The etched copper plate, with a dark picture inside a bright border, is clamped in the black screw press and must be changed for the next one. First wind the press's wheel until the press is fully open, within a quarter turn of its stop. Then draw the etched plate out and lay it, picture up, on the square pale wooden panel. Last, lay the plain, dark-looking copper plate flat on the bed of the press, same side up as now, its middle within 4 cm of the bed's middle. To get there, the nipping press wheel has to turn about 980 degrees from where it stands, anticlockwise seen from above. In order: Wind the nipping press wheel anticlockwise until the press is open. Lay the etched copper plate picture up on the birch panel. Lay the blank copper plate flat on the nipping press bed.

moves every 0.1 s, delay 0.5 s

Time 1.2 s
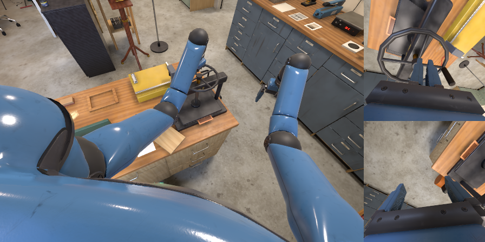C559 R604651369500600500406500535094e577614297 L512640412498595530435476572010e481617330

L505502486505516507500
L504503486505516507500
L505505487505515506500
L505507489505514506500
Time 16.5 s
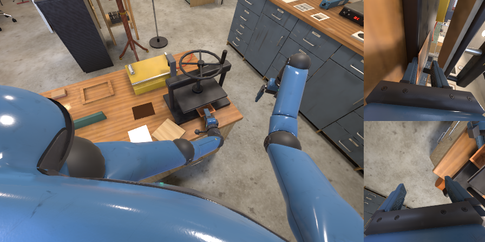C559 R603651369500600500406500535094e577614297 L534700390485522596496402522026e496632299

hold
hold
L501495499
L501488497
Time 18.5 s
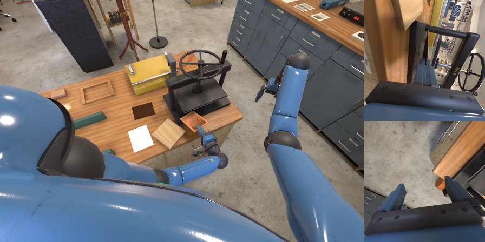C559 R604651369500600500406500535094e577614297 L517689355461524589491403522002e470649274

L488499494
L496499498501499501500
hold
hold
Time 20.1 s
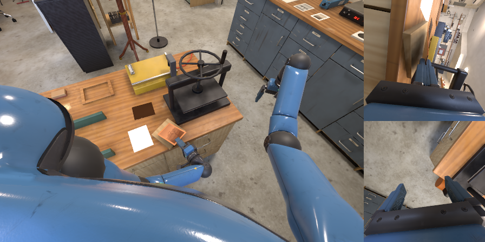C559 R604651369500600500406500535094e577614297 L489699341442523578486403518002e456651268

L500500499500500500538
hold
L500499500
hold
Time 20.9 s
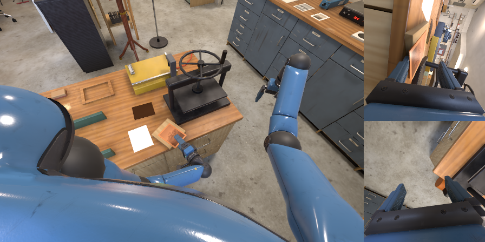C559 R604651369500600500406500535094e577614297 L489699341442522578486402517074e457651268

L516498492
L517496497
L514494505
L511492511
L504494511
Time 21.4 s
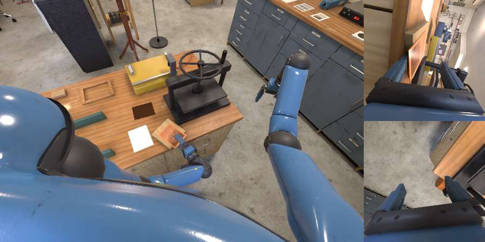C559 R604651369500600500406500535094e577614297 L490699340442522578487402517079e457651269

L498496509
L493498507
L492499506
L492500506
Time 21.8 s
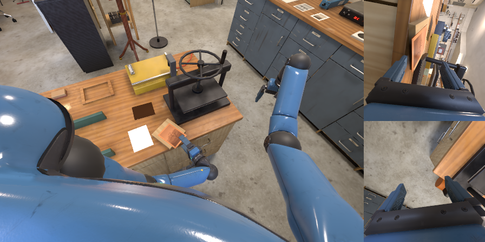C559 R604651369500600500406500535094e577614297 L497698339442522579487402517080e463650270

L491500507
L491500507
L492500505
L495500503
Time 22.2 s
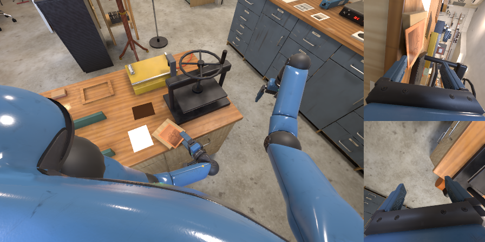C559 R604651369500600500406500535094e577614297 L497696344442522578486402517080e463650271

hold
hold
hold
L504500494
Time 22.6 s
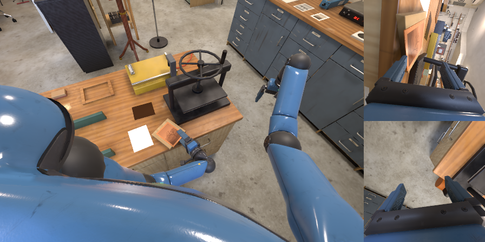C559 R604651369500600500406500535094e577614297 L493696347442522578486402517080e460651271

L506500488
L498502484500501500500
L488504482500502500500
L483505481500502500500
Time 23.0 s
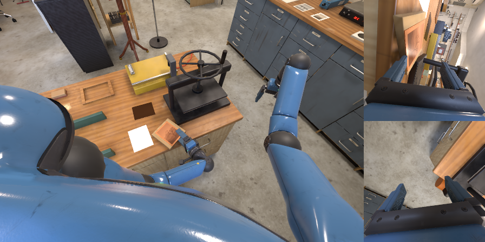C559 R604651369500600500406500535094e577614297 L492696347442522578486402517080e460651270

L483504482500502500500
L485503487
L487502494500501500500
L489501500
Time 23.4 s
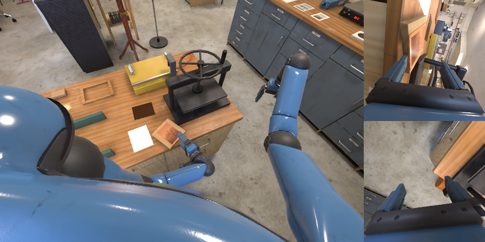C559 R604651369500600500406500535094e577614297 L492697342443522579487402518080e458651269

L489500504
L489500505
L489500505
L489500505
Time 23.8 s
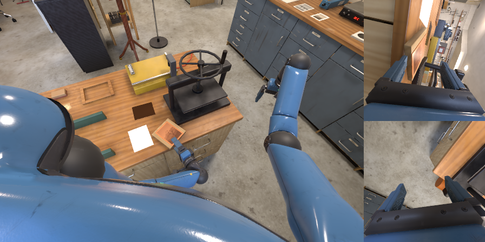C559 R604651369500600500406500535094e577614297 L485699335445522581487402518080e450651266

L489500505
L489500505
L489500506
L489500506
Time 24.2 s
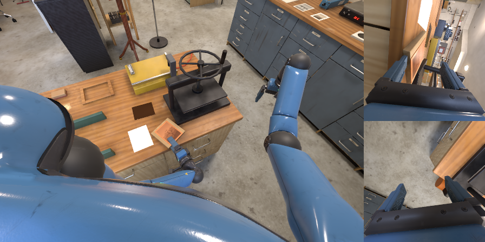C559 R604651369500600500406500535094e577614297 L480699337445522581487403518080e445651264

L490499506
hold
hold
L500500500
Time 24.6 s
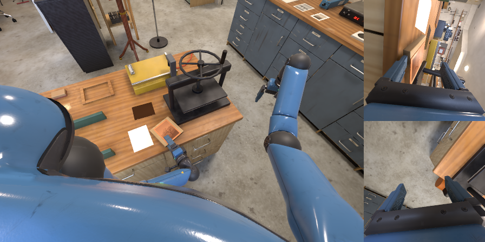C559 R604651369500600500406500535094e577614297 L475699339445522581487403518080e442651262

hold
L500499499
L504497493
L509493486
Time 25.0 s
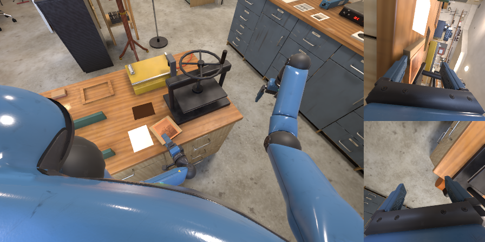C559 R604651369500600500406500535094e577614297 L472699341445522581487402518080e441651261

L512483482500499499500
L512475483500497497497
L505481496501493492500
L497491511501490488500
L493496518501489486500
L493498519501489485500
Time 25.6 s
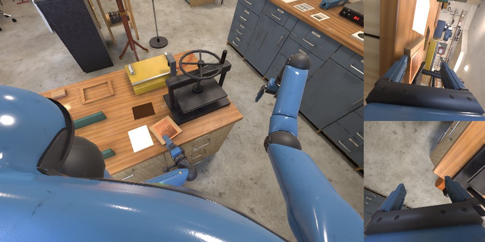C559 R604651369500600500406500535094e577614297 L474697338445522581487402518080e440651261

L493500519501489485500
L493500518501489485500
L493501518501489486500
L494502519502489486496
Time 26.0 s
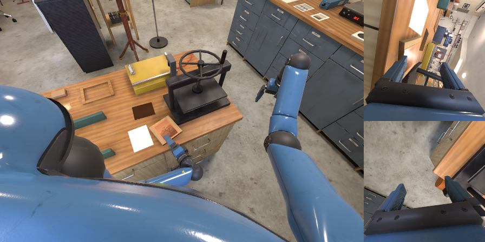C559 R604651369500600500406500535094e577614298 L477690336441528576475405516078e441651262

L494503519502489486500
L493503519501489485495
L493503519501489485500
L493503518501489485500
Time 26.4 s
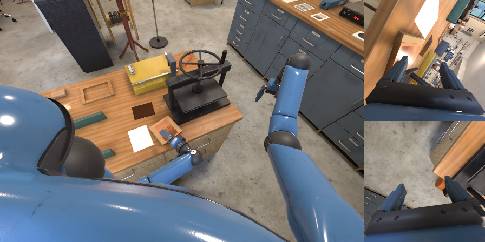C559 R604651369500600500406500535094e577614297 L473690345437541565451413508077e445651262

L493504518501489486500
L493504519502490486500
L492505518502490485500
L493505518502489485500
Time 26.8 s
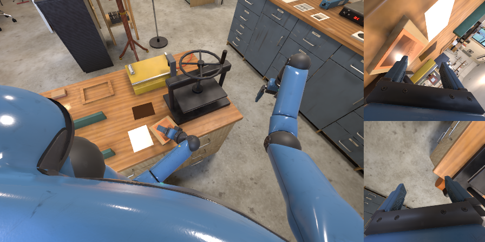C559 R604651369500600500406500535094e577614297 L470691353437554555433426496073e450651266

L493505518502489485497
L493504519502490485497
L492505518502490485500
L492505518502490485497
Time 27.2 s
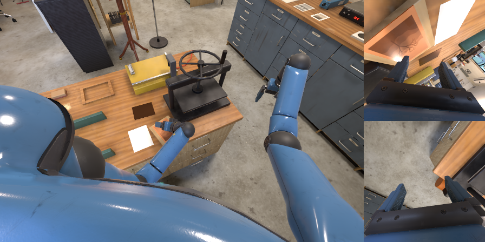C559 R604651369500600500406500535094e577614297 L467693362442567546420443482072e453651270

L492504518502490485500
L493503519502490485500
L493504518502490486500
L493503517502491487500
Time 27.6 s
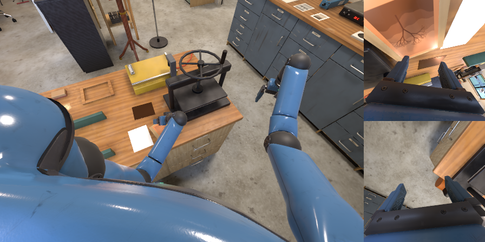C559 R604651369500600500406500535094e577614297 L464695370452578539413463467072e455651276

L494502513502493489500
L496501509501495493500
L498500504500497496500
hold
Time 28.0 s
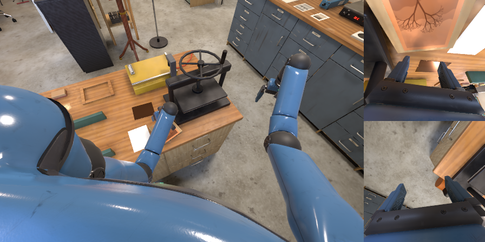C559 R604651369500600500406500535094e577614297 L460697378465587535413484453069e455650282

hold
hold
L500509499
L501518498
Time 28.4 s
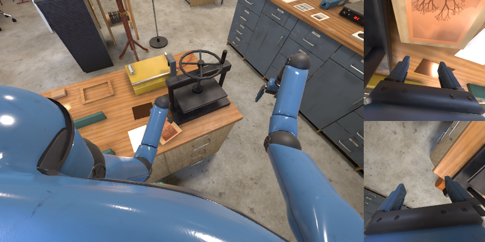C559 R604651369500600500406500535094e577614297 L458699384476591534418499443069e455649287

L501522496
L502520495
L505513494
L508504493
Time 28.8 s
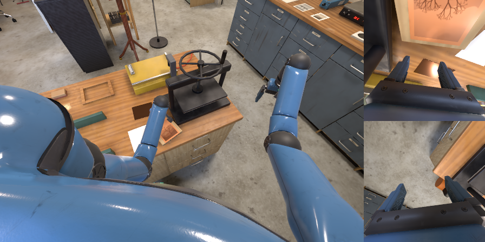C559 R604651369500600500406500535094e577614297 L458699385477591533419501442069e455649287

L509500493500501500500
L509500494500502500500
L510500495500502500500
L510500495500502500500
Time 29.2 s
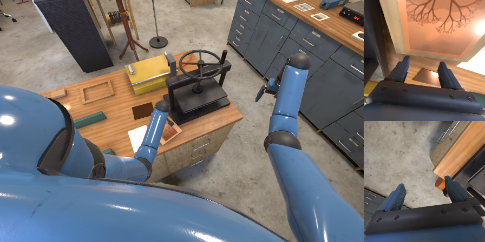C559 R604651369500600500406500535094e577614297 L459708383477591533419500442069e455649286

L509500495500502500500
L509500496500502500500
L506500497
hold
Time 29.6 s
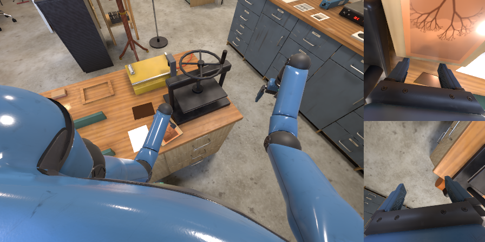C559 R604651369500600500406500535094e577614297 L463709381477591534418500443069e455649284

hold
hold
L497496505
L493490511
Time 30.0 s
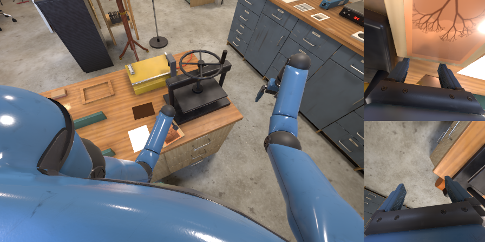C559 R604651369500600500406500535094e577614297 L466708379478591535416500446069e455650282

L489480515500501500500
L484474517501502501500
L473479521503504501500
L463488523504507502500
L457492524506508503500
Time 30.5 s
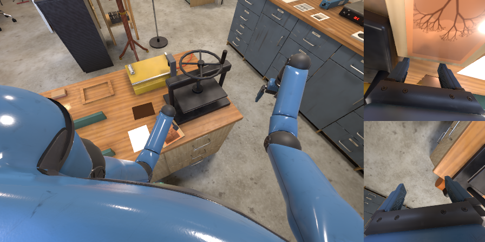C559 R604651369500600500406500535094e577614297 L466708379478591535416500446069e455650283

L456494523507509503500
L458495522506509503500
L462495519506508503500
L470496514505506503500
